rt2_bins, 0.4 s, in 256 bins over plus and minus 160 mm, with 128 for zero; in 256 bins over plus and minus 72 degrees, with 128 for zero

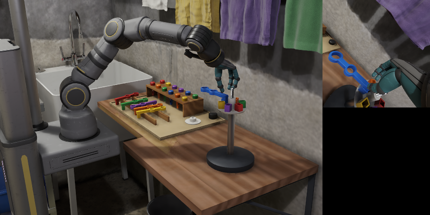R 461 -342 252, 8 2 -100, 100 0 8, 19, tips 13 24 105, 17 55 106, 3 55 105. Base. Camera -320 -1281 632, 46 82 -34, 86 -51 -3

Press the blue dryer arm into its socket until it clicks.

0 132 125 119 127 125 128 196 128 128 128 128 128 128 128 128 128 128 128 128
